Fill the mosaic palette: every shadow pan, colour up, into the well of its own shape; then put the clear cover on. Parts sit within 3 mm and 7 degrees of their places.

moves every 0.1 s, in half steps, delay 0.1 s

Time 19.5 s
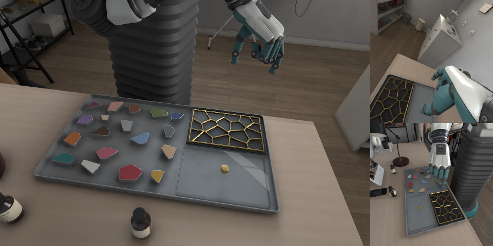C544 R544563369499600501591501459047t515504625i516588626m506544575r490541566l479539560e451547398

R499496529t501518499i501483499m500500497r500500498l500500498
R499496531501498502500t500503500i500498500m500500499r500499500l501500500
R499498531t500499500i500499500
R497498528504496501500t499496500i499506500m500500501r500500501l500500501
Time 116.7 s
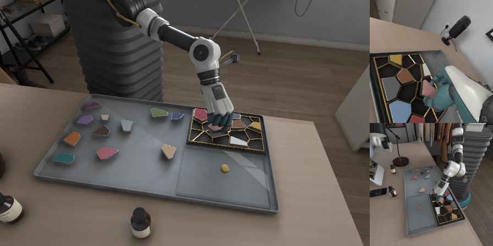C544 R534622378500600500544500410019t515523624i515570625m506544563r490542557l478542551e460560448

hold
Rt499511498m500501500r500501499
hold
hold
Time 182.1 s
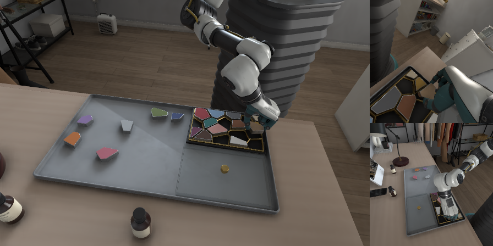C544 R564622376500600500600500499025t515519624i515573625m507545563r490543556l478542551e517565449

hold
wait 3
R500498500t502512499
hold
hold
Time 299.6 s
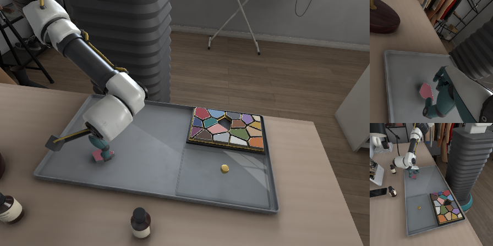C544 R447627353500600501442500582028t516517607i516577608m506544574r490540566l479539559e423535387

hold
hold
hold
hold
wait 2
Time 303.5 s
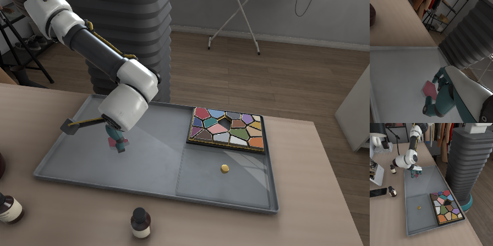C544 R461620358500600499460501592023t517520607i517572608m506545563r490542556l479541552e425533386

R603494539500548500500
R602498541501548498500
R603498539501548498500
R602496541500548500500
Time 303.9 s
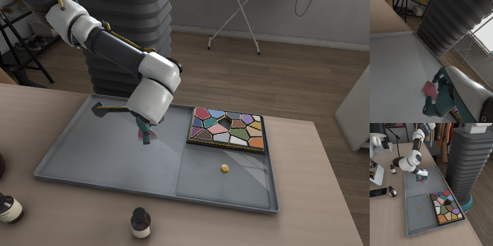C544 R481620365500600500492500600023t517520607i517572608m506545563r490542556l479541552e432539388

R601496538500548500500
R601496540498548499500
R601498540498548499500
R602498541499548497500
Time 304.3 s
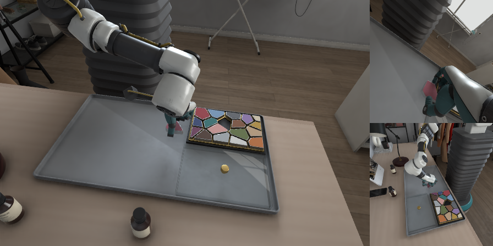C544 R501620373499600500524500597023t517520607i517572608m506545563r490542556l479541552e438546392

R603498539501548498500
R601496538501548498500
R601496540500548500500
R592500536498544499500
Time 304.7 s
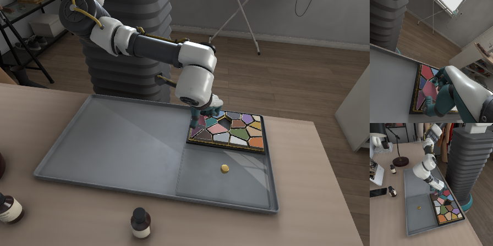C544 R521620380500600500553500585023t517520607i517572608m506545563r490542556l479541552e445553398

R580506532498538499500
R566512525498532499500
R550518520498524499500
R531518513498516499500
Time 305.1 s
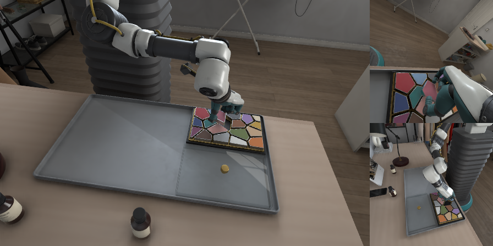C544 R537621386500600500574500567023t517520607i517572608m506545563r490542556l479541552e453560406

R517514511
R508506506501504498500
hold
hold
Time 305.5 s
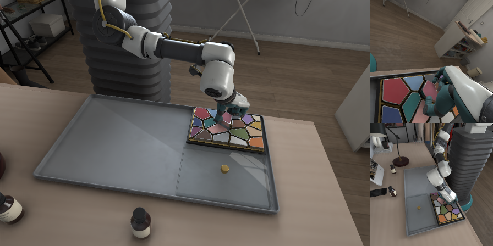C544 R542625388500600500579500562023t517520607i517572608m506545563r490542556l479541552e457562410

hold
hold
hold
R497498501
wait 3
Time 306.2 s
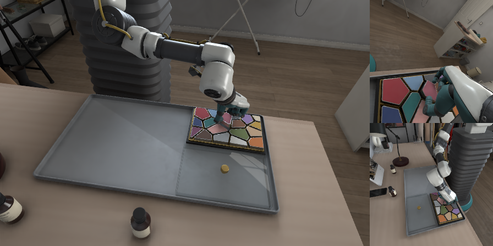C544 R542625388500600500579500561023t517520607i517572608m506545563r490542556l479541552e457562410

R500504504499502502500
R500512504
R500514504
R501512503
R501508503498500499500
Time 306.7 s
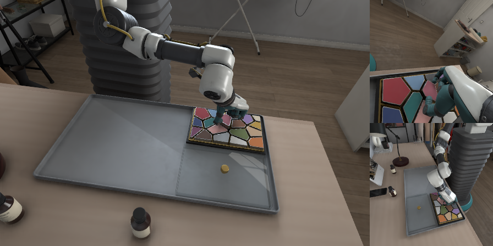C544 R542627388499600500580501561023t517520607i517572608m506545563r490542556l479541552e458562411

R499504502
R499502502
R499502502t500505498i501495498r500501499l500500499
Rt500502499i500498499r500501500l500500499
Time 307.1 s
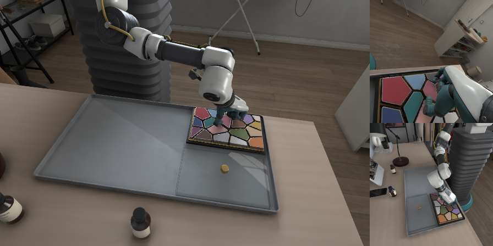C544 R542628388500600499579501561023t516520607i517572608m506545563r490542556l479541552e458563412

Rt500499500i500501500r500499500l500500501
Rt499497500i499503500r500499500l500500501
R499498502
Rt500498500
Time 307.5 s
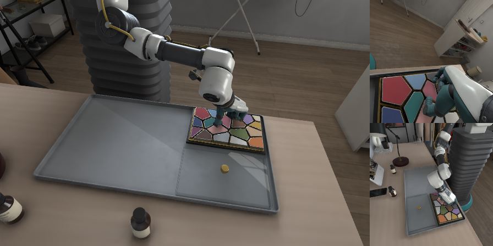C544 R542629388500600499579501561024t516519607i517572607m506545563r490542556l478541552e459563412

hold
hold
R499490502i500501501
R499480502
R501462503t500501500i500501500m500499502r500500502l501500501
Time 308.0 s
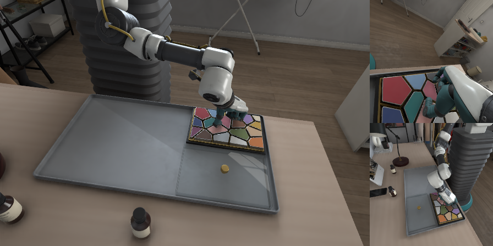C544 R542629388500600499580501561027t516517607i516574608m506545563r490541556l478541552e458563412

R501450503m500499506l501498503
R500458504m500498507r500499506l500499502
Rm500499507r500499504l501498503
Rm500500505l501498503
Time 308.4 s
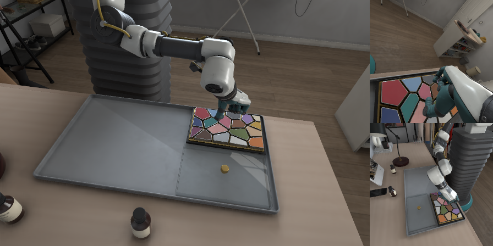C544 R542621388500600499580501561026t516518607i516575608m506543568r490541559l478540554e456562409

Rr500500502l501498503
Rm500501502r500500502l500500502
Rr500500502
R499496502r500500502l500500501
Rt501499504i499503506l500500502
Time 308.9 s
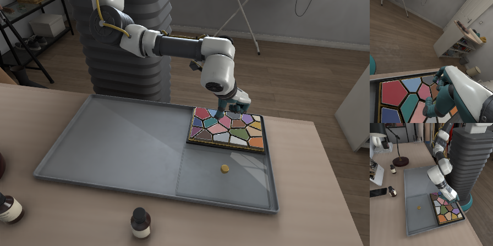C544 R542621388500600499580501561026t516518607i516575608m506544574r490540564l478538558e455562409

Rt502492512i498512514
Rt501481516i498523515
Rt500474512i500525509r500500501
Rt500479504l501501500
Rt498489500
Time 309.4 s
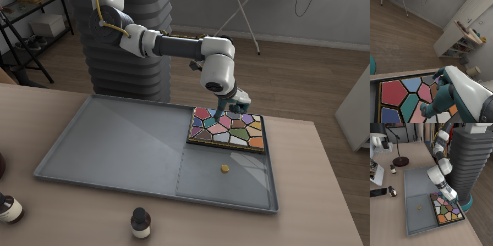C544 R542621388500600499580501561057t517500624i514599624m506544574r490540565l478538559e455562409

Rt498495499
hold
hold
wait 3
R499486493500506500500t500510502i500491502
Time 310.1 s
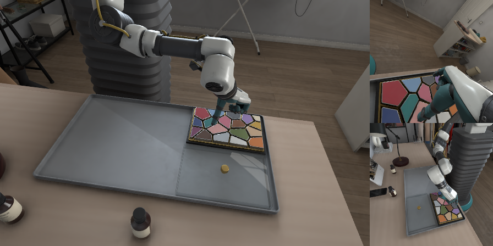C544 R542621388500600499580501561072t515488623i515605624m506544574r490540566l479539559e455562409

R496474485500516500500t500516502i500482502
R493470472500526500500t500515501i500484501
R493476465500534500500t500510500i500489500
R492482456500542500500t500509500i500490500
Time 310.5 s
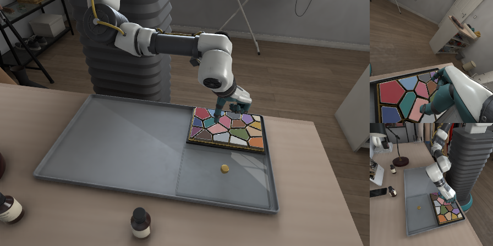C544 R541617384499600500586501551047t516503625i515588626m506544574r490540566l479539559e453560407

R492488452500546500500t500511500i500488500
R490492448498548499500t500510500i500489500
R490494448498548499500t500509500i500489500
R491496451498548499500t500508500i500494500
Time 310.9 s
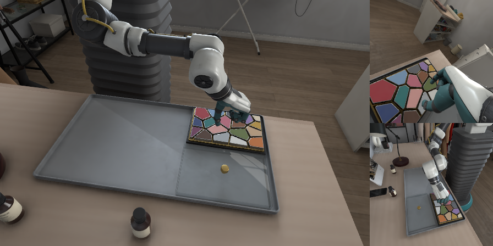C544 R540615374499600500598501522029t515515625i515575626m506544574r490540566l479539559e447558404

R492496449500548500500t500505500i500498500
R492498449500548500500t500503499i500493499m500500499r500500499
R492498449498548499500t500504500i500498500m500500501r500500501
R492498449498550499500t500504499i500495499m499500500r500500499
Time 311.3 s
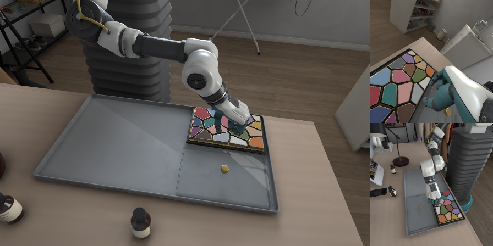C544 R538615364499600500599501489019t515522624i515568625m506544574r490540566l479539559e444557403

R491498451498550499500t500503500i500502500m500500501r500500501
R492496449500548500500
R492496449500548500500
R492494449498548499500
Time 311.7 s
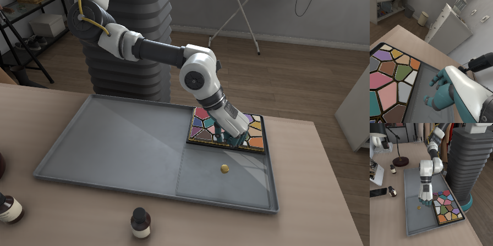C544 R536615354500600501591501458016t516525624i515568625m506544574r490540566l479539559e445558403

R489498450497548501500
R492500454497544501500
R492504461500540500500
R495508469500532500500
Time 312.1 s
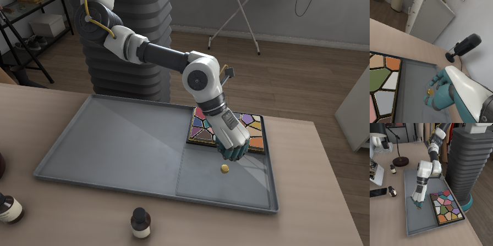C544 R534616344500600500574500432016t516525624i515569625m506544575r490540567l479539559e449559404

R494512475497524501500
R496512485497516501500
R496510494
R499502497500504500500
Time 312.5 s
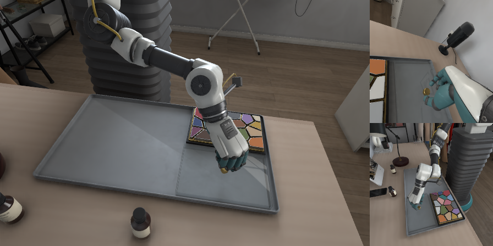C544 R533619339499600500562500422016t516525624i515569625m506544575r490540567l479539559e453559406

hold
hold
hold
R499508502
R497520501
